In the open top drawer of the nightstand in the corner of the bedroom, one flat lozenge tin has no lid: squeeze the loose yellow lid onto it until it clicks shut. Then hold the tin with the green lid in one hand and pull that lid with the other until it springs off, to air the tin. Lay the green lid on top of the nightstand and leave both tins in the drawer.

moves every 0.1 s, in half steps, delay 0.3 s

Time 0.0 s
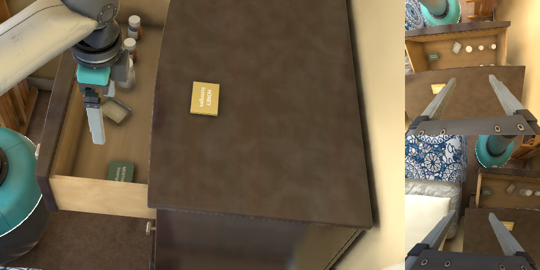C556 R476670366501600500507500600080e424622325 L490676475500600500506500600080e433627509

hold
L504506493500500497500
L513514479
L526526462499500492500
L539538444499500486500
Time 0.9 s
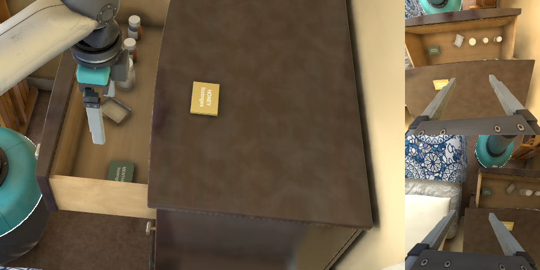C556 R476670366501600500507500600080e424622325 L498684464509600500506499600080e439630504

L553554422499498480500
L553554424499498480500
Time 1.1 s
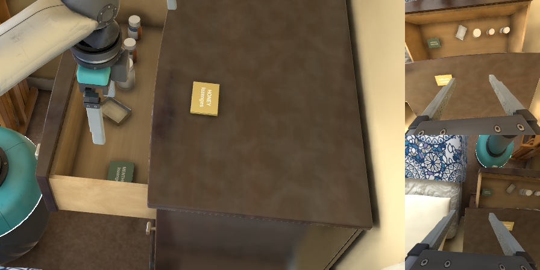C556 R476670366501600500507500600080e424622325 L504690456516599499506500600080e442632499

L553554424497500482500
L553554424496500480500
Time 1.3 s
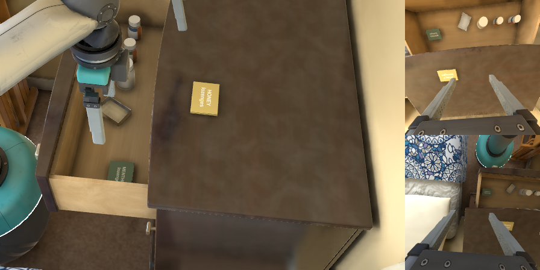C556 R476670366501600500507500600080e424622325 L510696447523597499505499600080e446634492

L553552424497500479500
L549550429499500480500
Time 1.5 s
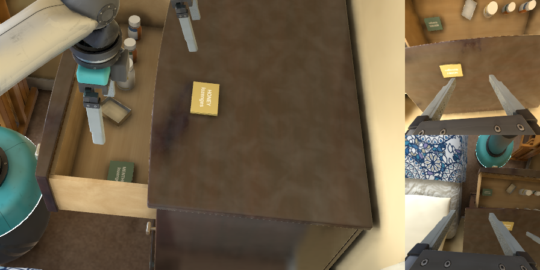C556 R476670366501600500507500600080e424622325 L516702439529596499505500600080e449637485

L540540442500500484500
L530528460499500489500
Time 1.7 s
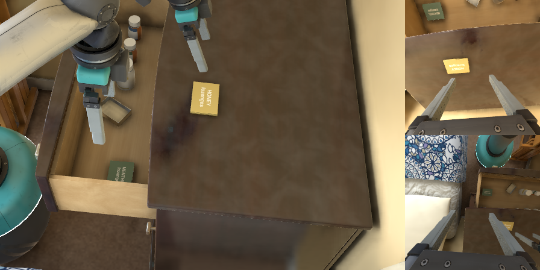C556 R476670366501600500507500600080e424622325 L522708431536593498505500600080e452641478

L520514477
L507504492e501498490
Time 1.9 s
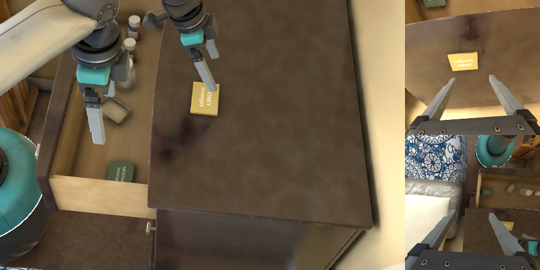C556 R476670366501600500507500600080e424622325 L526713424541591498505500600080e453645471

hold
hold
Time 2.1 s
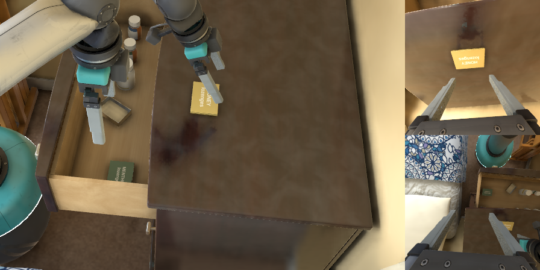C556 R476670366501600500507500600080e424622325 L528715422543590498505500600080e454647467

hold
hold
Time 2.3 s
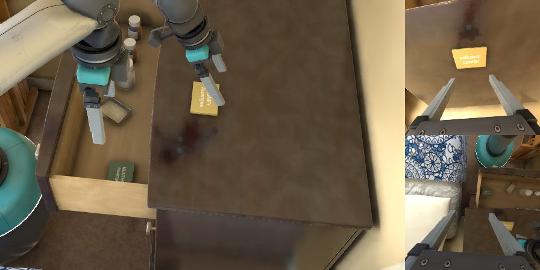C556 R476670366501600500507500600080e424621325 L529714421543590498505500600080e454646467

L510514498500500497465
L518528497500500494500
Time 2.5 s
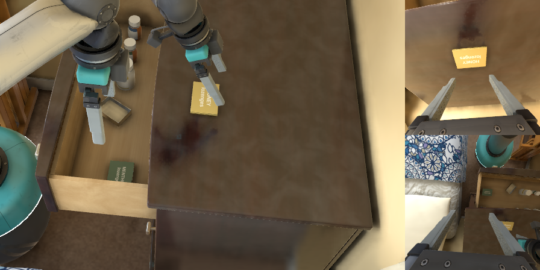C556 R476670366501600500507500600080e424621325 L529715421543590498505500600080e454646467

L520544496500502494500
L513548498
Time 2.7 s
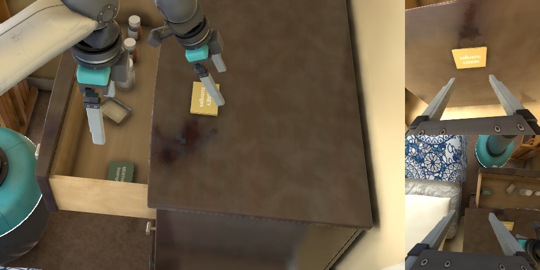C556 R476670366501600500507500600080e424621325 L529715421544590498505500600079e454647466

L487538499500500500500
L462520504502500504500
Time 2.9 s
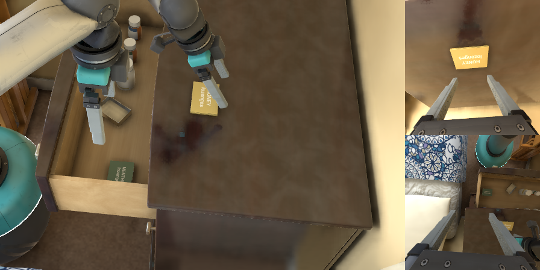C556 R476670366501600500507500600080e424621325 L532720421546589497506500600061e454650465

L444508506501500508500e500482540
L439504505501500511500e501478533
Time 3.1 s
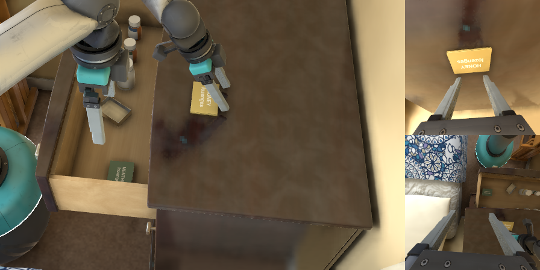C556 R476670366501600500507500600080e424621325 L531725421546589497506500600045e453653464

L445502505501500511500
L456498504499500510535
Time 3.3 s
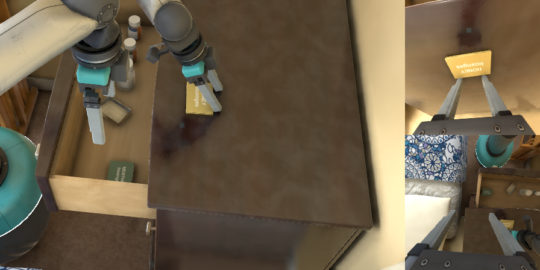C556 R476670366501600500507500600080e424622325 L523726421543590497506500600045e453651468

L479486503500500506500
L497474500502504504500
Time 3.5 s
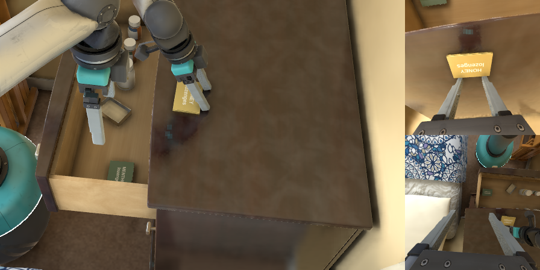C556 R476670366501600500507500600080e424622325 L519726422540592498506500600045e453649472

L500468497506518505500
L496470499511536509500
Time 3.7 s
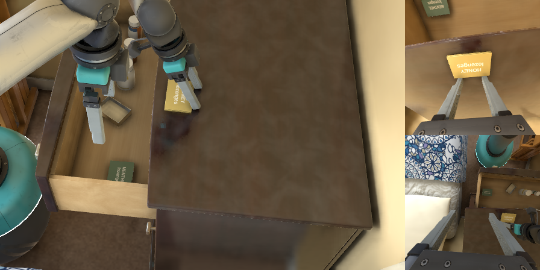C556 R476670366501600500507500600080e424622325 L516724422538593498506500600054e453648473

L491482498515550513500
L487492499518556516500
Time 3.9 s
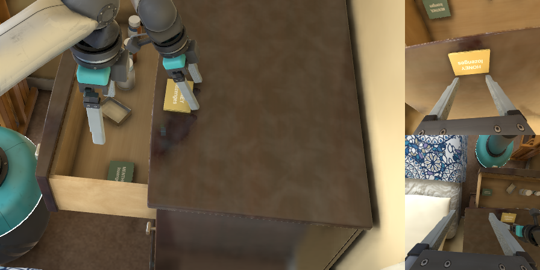C556 R476670366501600500507500600080e424622325 L516721422536593497512498599072e453647473

L484496500518558516500
L486496501518558513500
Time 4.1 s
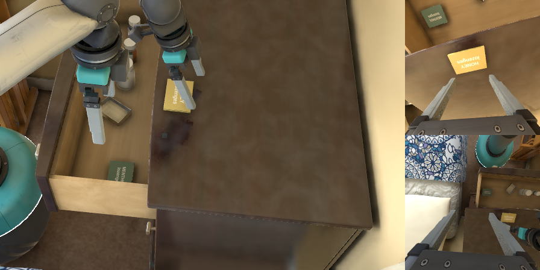C556 R476670366501600500507500600080e424622325 L515719422531595496530494595080e453646473

L486496501518558513500
Re502500501 L486496501518558516500e501494469
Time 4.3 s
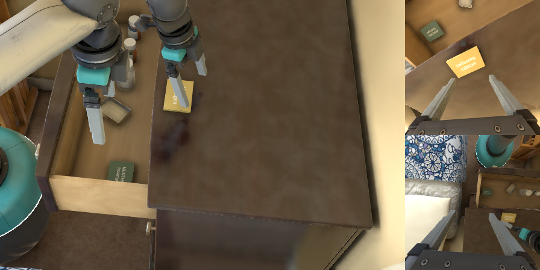C556 R476670366501600500507500600080e424622325 L514718422524597497550491586080e453646471

L485496502518558516500
L486494504519558514500
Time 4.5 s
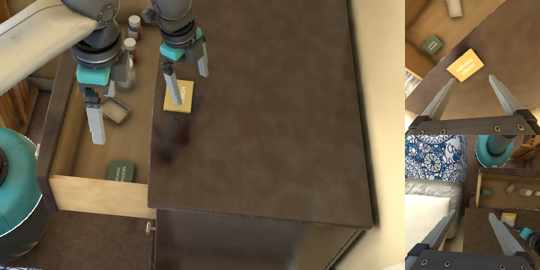C556 R476670366501600500507500600080e424622325 L512718422518598498568488573080e453646469

L486494504519558514500
L486494501518558516500
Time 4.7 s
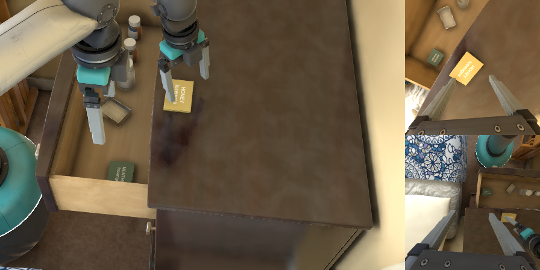C556 R476670366501600500507500600080e424622325 L510717422512599502583489555080e454646465

L487494502517554515500
L489496504514548512500
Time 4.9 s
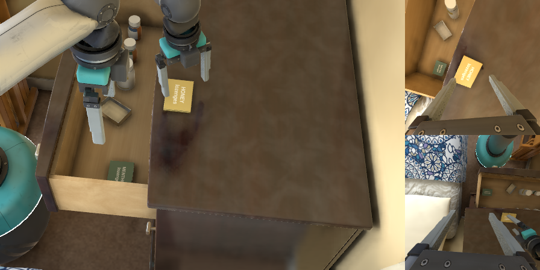C556 R476670366501600500507500600080e424622325 L509717422507600507593491535080e454646461

L492496503512538508500
L496498502509526505500
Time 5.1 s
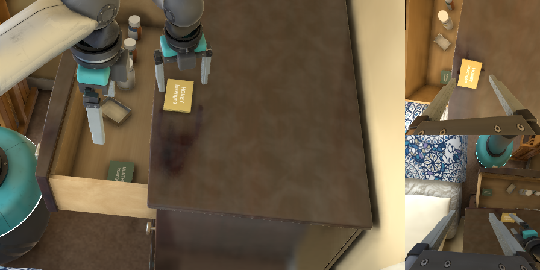C556 R476670366501600500507500600080e424622325 L507716422503599511599495515080e453646458

L499498502505512504500
L499500502502504501500
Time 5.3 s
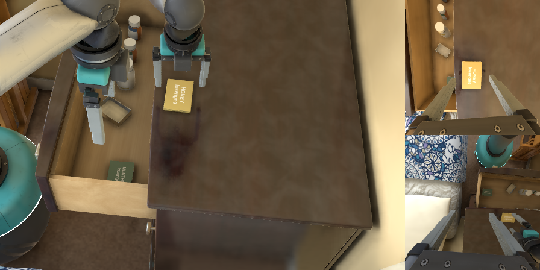C556 R476670366501600500507500600080e424622325 L506716423502599515600498500080e453647456

L500500500
hold
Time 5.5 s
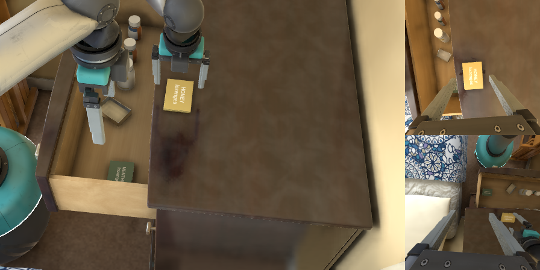C556 R476670366501600500507500600080e424622325 L506715423501599517600500494080e453647454

L500502500500500500488
L503512500
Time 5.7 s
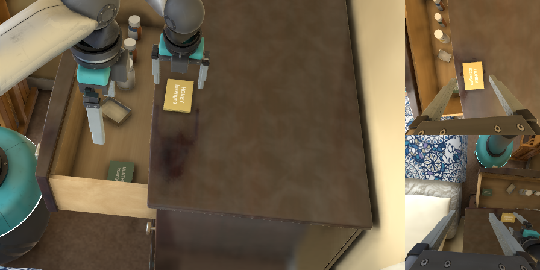C556 R476670366501600500507500600080e424622325 L506715423501599517600500494080e453647454

L503524500
L504534498
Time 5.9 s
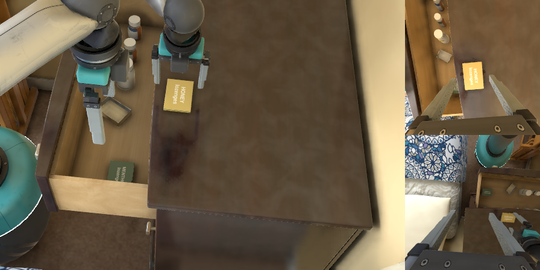C556 R476670366501600500507500600080e424622325 L506715423501598517600500494079e453647454

L504542498
L504538498
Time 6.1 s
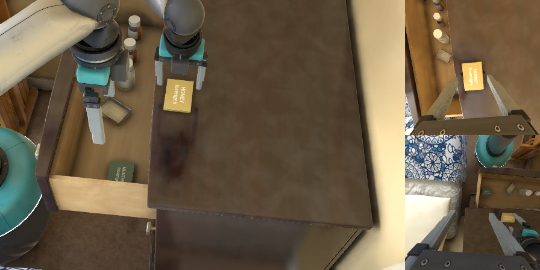C556 R476670366501600500507500600080e424622325 L506719423501598517600500494068e453648453

L501528498
L500514500
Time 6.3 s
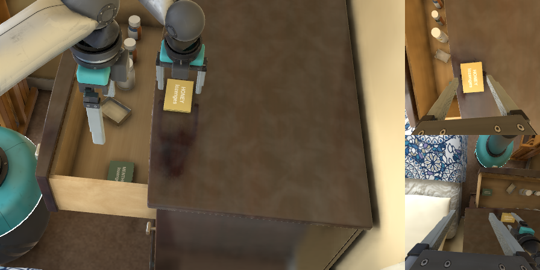C556 R476670366501600500507500600080e424622325 L507723423501598517600500494068e453651452

L500504500500500500460
L500500500500500500460
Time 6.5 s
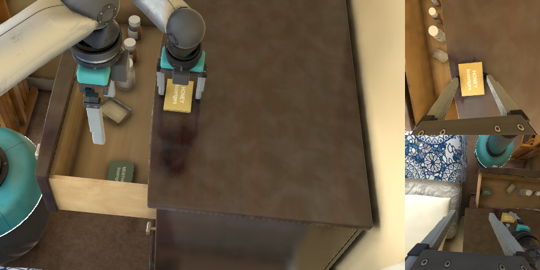C556 R476670366501600500507500600080e424622325 L507725423501598517600500494068e452653450

L498500499500500500460
hold
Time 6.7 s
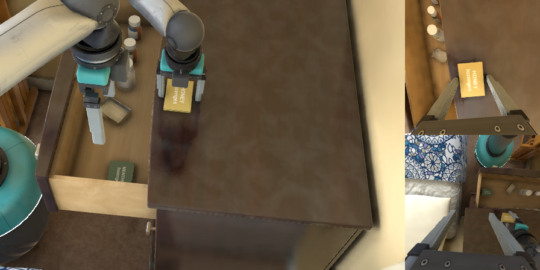C556 R476670366501600500507500600080e424622325 L507726423501598517600500494068e452654450

hold
hold
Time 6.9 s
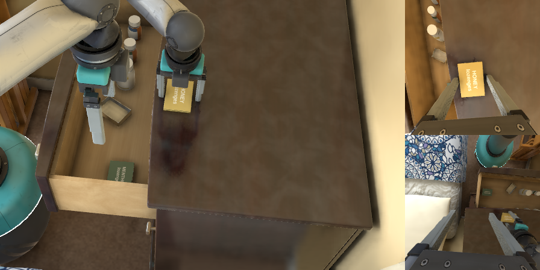C556 R476670366501600500507500600080e424622325 L507726422501598517600500494068e452654451

L500500500500500500460
L500500500500500500490
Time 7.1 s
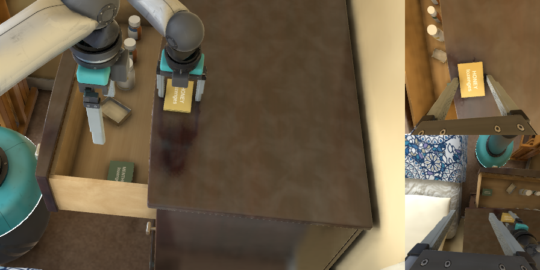C556 R476670366501600500507500600080e424622325 L507726423501598517600500494062e452654451

L500500500500500500490
L500500500500500500490
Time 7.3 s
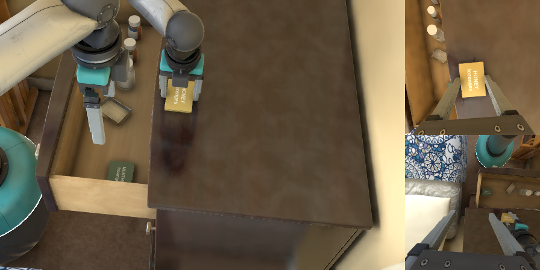C556 R476670366501600500507500600080e424622325 L507726423501598517600500494057e452654451

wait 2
L500498500
L497486500
L490472505500496500500e507472519
L470470513500490500500
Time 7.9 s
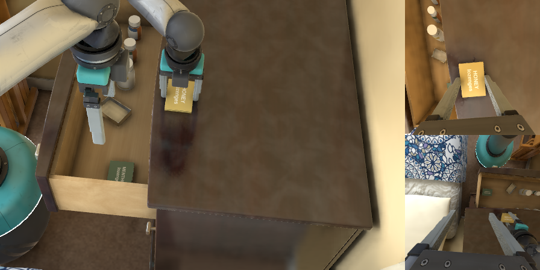C556 R476670366501600500507500600080e424622325 L507726423501598517600500494057e452654451

L445472523500484500500
L424482529499476502500
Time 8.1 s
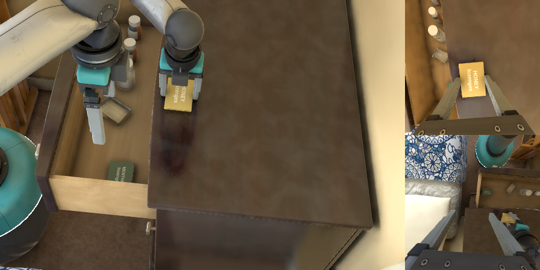C556 R476670366501600500507500600080e424622325 L506723423501598517600500495057e453651453

L410494533500468503500
L407518530500462503500e494492567
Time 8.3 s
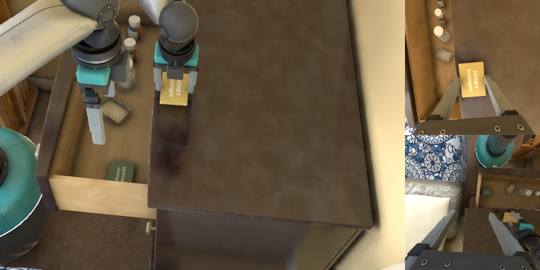C556 R476670366501600500507500600080e424622325 L499720426501598517600499503057e454647461

L415540527500458503500e491502556
L426562523500456503500
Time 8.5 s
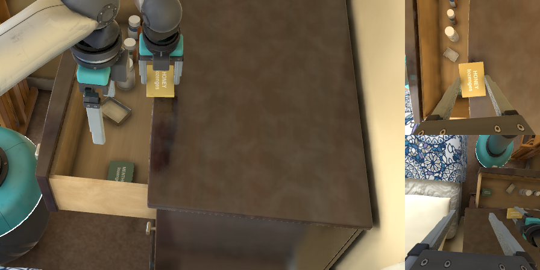C556 R476670366501600500507500600080e424622325 L491719428499599517599499512057e453644471

L443576516502456501500
L458588514500456500500
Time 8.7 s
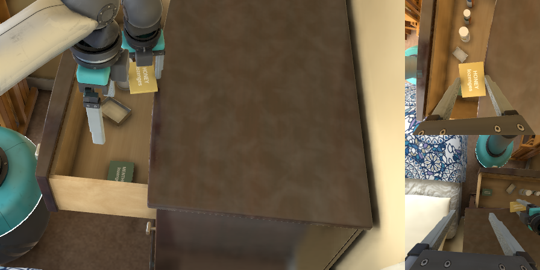C556 R476670366501600500507500600080e424622325 L481723431496599517596500527057e452644477

L472592513500460500500
L480598514499460502500
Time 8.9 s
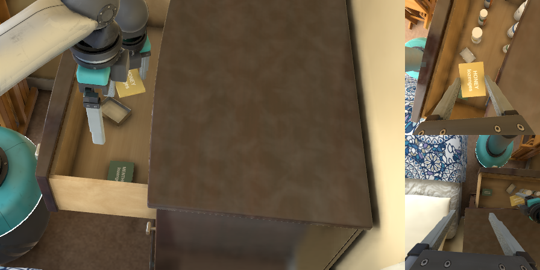C556 R476670366501600500507500600080e424622325 L475732433492598516590500543057e452648480

L488596511498460499500e494554495
L494594516498462499500e492552493
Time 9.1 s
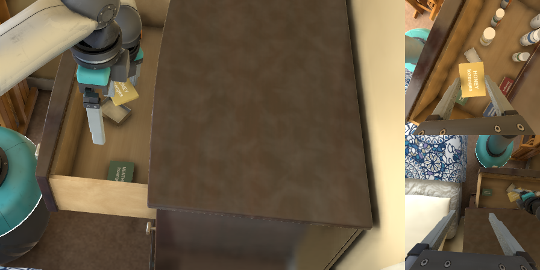C556 R476670366501600500507500600080e424622325 L471744435489598514581500559057e451654481

L498584517498466499500
L500564516500474500500
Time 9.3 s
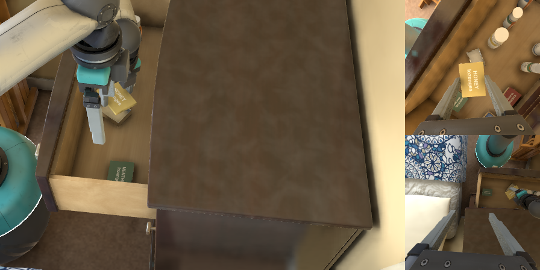C556 R476670366501600500507500600080e424622325 L470752436488598513573500568057e450660480

L501544511501482498500
L502522504501490498500
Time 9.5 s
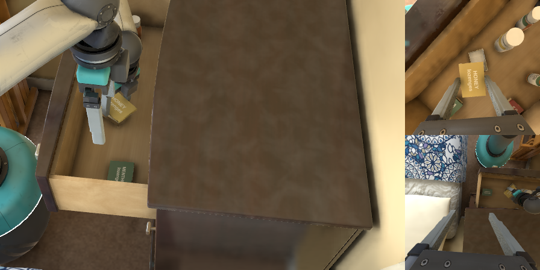C556 R476670366501600500507500600080e424622325 L470762438486598511563500577057e449666480

hold
hold
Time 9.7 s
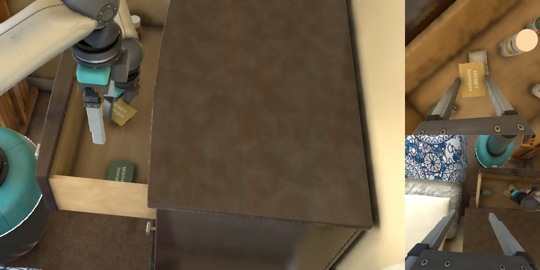C556 R476670366501600500507500600080e424622325 L470767439486598510558500582057e448669479

L500500500
hold
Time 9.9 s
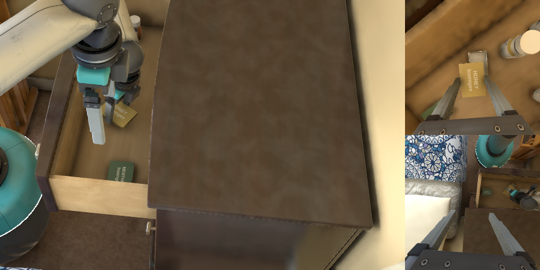C556 R476670366501600500507500600080e424622325 L470768439486598510556500583057e448670479

L499500504497500500500
L494504516494500500500
L488508529492500501500
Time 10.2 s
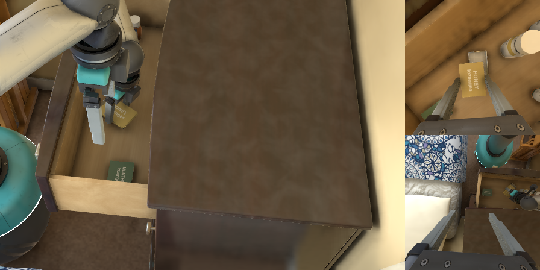C556 R476670366501600500507500600080e424622325 L470768439486598510556500583057e448670479

L483514544489500501500
L483520544487500499500
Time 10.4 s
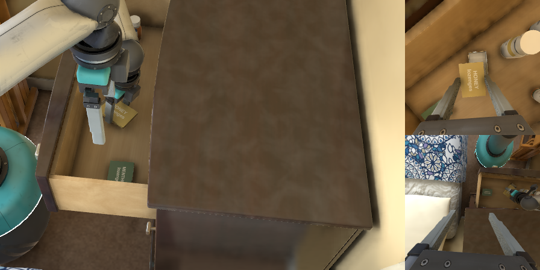C556 R476670366501600500507500600080e424622325 L469768440486599508556501583057e447670481

L488526529
L494524513497500500500
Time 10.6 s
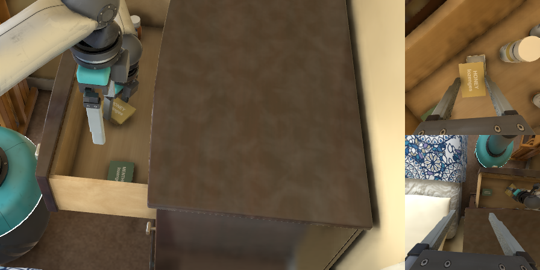C556 R476670366501600500507500600080e424622325 L467770445486599504557505582057e445670487

L499518504
L501512498
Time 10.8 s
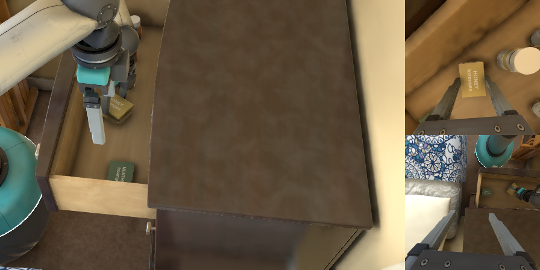C556 R476670366501600500507500600080e424622325 L466773449486599501556507582057e443671491

L504506490
L502502486503500500500
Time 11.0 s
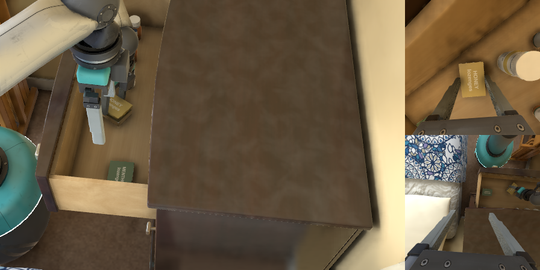C556 R476670366501600500507500600080e424622325 L465775449486599501556508582057e443673491

L502504491514500499500e513498467
L501508498520500499500e514500459
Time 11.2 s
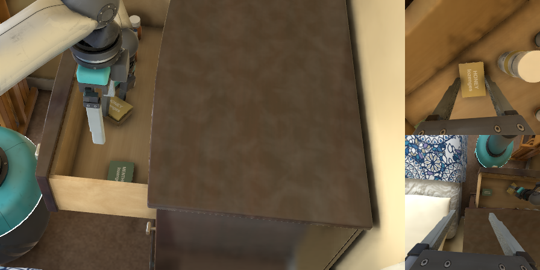C556 R476670366501600500507500600080e424622325 L466775448486599501556508582057e443673490

L498510499e507504474
L497510500
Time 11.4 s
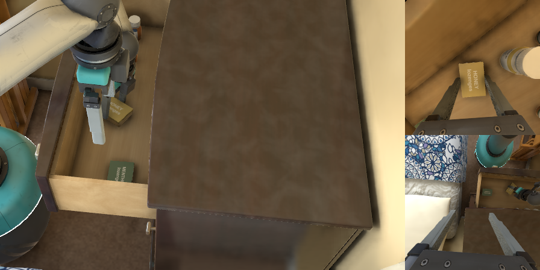C556 R476670366501600500507500600080e424622325 L466776447486599505556504582057e444673487

L496512502
L496514502
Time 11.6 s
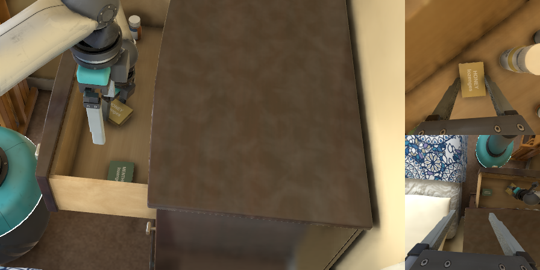C556 R476670366501600500507500600080e424622325 L466776447486599510556499583057e445674484

L496514502
hold
